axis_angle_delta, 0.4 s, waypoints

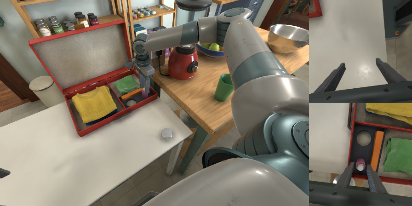R 627 -312 79, 0 0 -100, 100 1 0, 42. L 425 294 142, 0 0 -100, -100 -1 0, 100. Base. Camera 120 -42 625, 54 -36 -76, -55 -83 0

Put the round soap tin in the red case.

right position: 0.0 0.0 3.0; rotation: -0.61 0.54 -0.58 0.4; gripper: 4.8
left position: 0.0 0.1 0.0
base: 0.0 0.0 0.0
